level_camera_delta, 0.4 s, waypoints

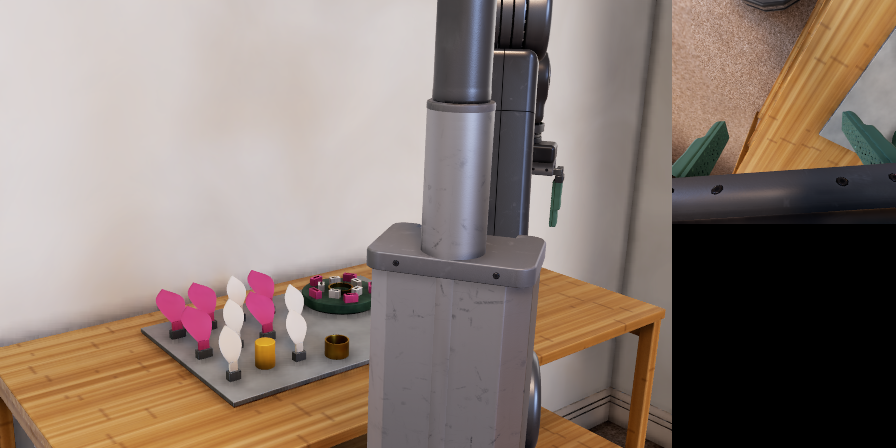R 296 339 1264, 0 100 0, -94 0 34, 110. Base. Camera 1430, 0 27 96, 100 -1 0

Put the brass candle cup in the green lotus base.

R500500500 B549440638
